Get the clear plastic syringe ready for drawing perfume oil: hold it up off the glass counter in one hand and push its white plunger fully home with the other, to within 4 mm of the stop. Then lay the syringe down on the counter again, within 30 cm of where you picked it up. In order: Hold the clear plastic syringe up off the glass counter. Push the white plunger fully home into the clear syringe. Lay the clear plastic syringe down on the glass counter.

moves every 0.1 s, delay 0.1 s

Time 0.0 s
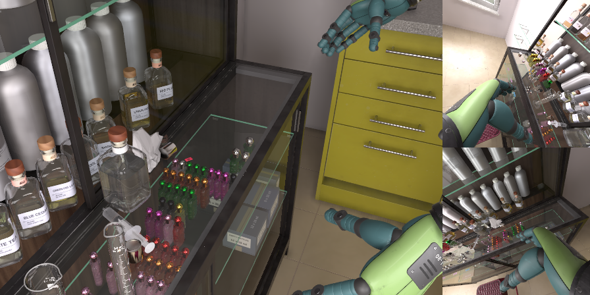C536 R561592455453560436440531573096t515488623i521606624m504606625r487607622l472604602e657598515 L526602334436553556546468583096t515512623i521394624m504394625r487393622l472396602e617602266

hold
R498502499501500501500 L497502506497503500500
R495505496502501502500 L492505516492507500500
R492508493503502504500 L485507524487512501500
R489511492504502507500 L480510529482516501500
R488513491505502508500 L478512530480518501500
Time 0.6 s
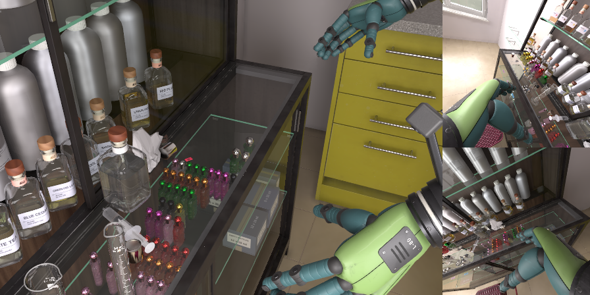C536 R558594454449560439440526576096t515488623i521606624m504606625r487607622l472604602e656600513 L522605341443561556557480579096t515512623i521394624m504394625r487393622l472396602e610598267

R487513490506503508500 L478511529479519502500
R487512490506503509500 L478512528479519501500
R488512491506503509500 L478512525480518501500
R489512491506503509500 L478512524480519501500
R489513491506503508500 L478512522479519502500
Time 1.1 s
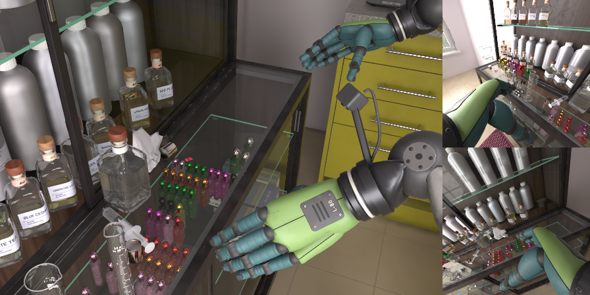C536 R550601448435557449441505581096t515488623i521606624m504606625r487607622l472604602e654609506 L509613357462582543584512553096t515512623i521394624m504394625r487393622l472396602e592598278

R489512491505503508500e498512489 L478512521480519502500
R490511492505503509500 L478512520480518501500
R489511491506502509500 L477513519479519501500
R489512492506502509500 L477513519479519502500
R489512492506503509500 L477513519479519502500
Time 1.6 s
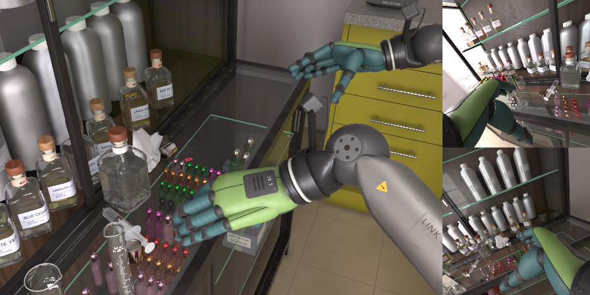C536 R544607444424550459446487583096t515488623i521606624m504606625r487607622l472604602e653616499 L497621367471594519596527511096t515512623i521394624m504394625r487393622l472396602e581598290

R490512492506503508500 L478513517480518502500
R490512491506503509500e497511486 L476514516480519501500
R489512491506503509500 L476515516479519501500
R488512492506503509500 L476516516479519502500
R489512492505503509500 L475516514480518502500
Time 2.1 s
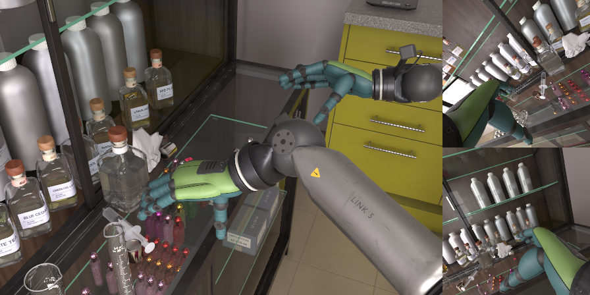C536 R537613440414541469455469584096t515488623i521606624m504606625r487607622l472604602e652623490 L484629375471595492591524467096t515512623i521394624m504394625r487393622l472396602e571596302

R489513491505503509500 L474517513480518502500
R487513491506503508500 L473518513479519502500
R487514491506503508500e492506484 L472520512479519502500
R487514491506502508500 L471521511479519502500
R488512491505502508500 L472521509481518501500
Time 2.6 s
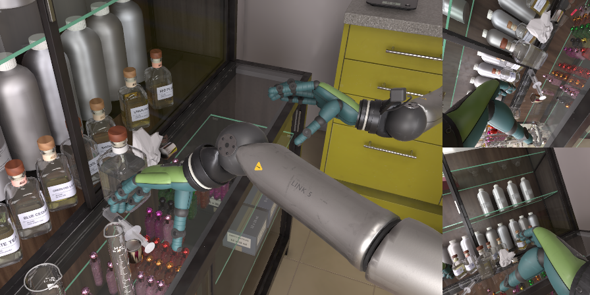C536 R531619436408530477465455582096t515488623i521606624m504606625r487607622l472604602e649627482 L470638380463588469575508434096t515512623i521394624m504394625r487393622l472396602e564592315

R490511492504502506500 L475520507484515501500
R492508494503502504500 L481518506487512501500
R494505497502501503500 L486515505490509501500
R496503498 L492510503494505501500
L497504502498502501500
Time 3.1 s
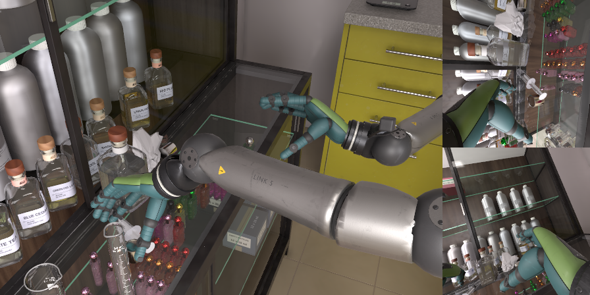C536 R526623432404523481472447580096t515488623i521606624m504606625r487607622l472604602e646629475 L458647383453577457557489418096t515512623i521394624m504394625r487393622l472396602e560589334

R500500499500500500500
hold
hold
L500507499
L500517499
L500522499
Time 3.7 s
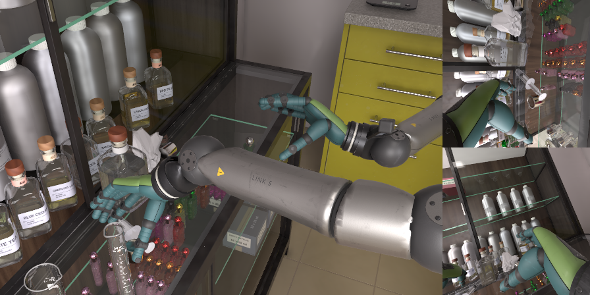C536 R526623432404523481472447580096t515488623i521606624m504606625r487607622l472604602e645629475 L458649383453577457557490418096t515512623i521394624m504394625r487393622l472396602e560591336

L499520500
L505513501
L513506503e502503487
R500500500 L519501503
L524499507
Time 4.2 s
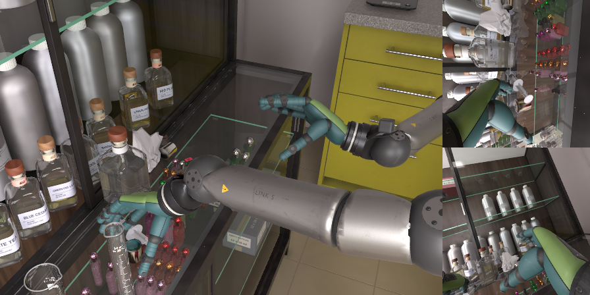C536 R526623432404523481472447580096t515488623i521606624m504606625r487607622l472604602e645629475 L462656384452577457557490418096t515512623i521394624m504394625r487393622l472396602e562594333

L526500509
L527500510
L527500510
L527500510
L522500508
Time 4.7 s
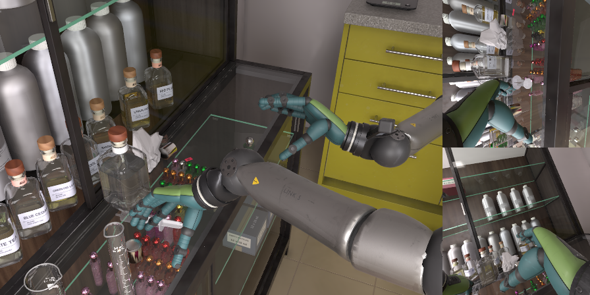C536 R526623432404523481472447580096t515488623i521606624m504606625r487607622l472604602e645629475 L475656388452577458556490418096t515512623i521394624m504394625r487393622l472396602e564597326

L515500506
L508500503
hold
hold
L500500500
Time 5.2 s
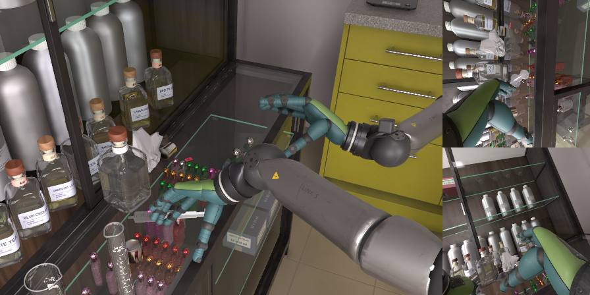C536 R526623432404523481472447580096t515488623i521606624m504606625r487607622l472604602e645629475 L482656391453577458556490418096t515512623i521394624m504394625r487393622l472396602e565598323

Lm500501500r500501500
L499495499t500494501i500506501m500506500r500506500l500504502
L497486497t500489501i500511501m500512500r500512500l500509504
L496482499501503500500t500488501i500512501m500512500r500512500
L496483504503509501500t500487500i500512500m500512500r500512500
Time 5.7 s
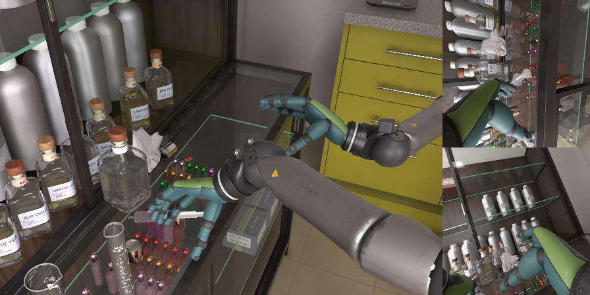C536 R526623432404523481472447580096t515488623i521606624m504606625r487607622l472604602e645629475 L481653390452577458556490418085t515504624i521403626m504403625r488402622l472402605e564596322

L495488509505513502500t500488500i500511500m500512500r500512500l501506503
L493493511505515502500t500488500i500511500m500512500r500512500l501510503
L493498513505515501500t500488500i500511500m500512500r500512500l501512502
L493500514506516501500t500493500i500503500m500501500r500505500l500509501e496491499
L493501514506516502500t501476496i500511499m500505499r500504500l500507500
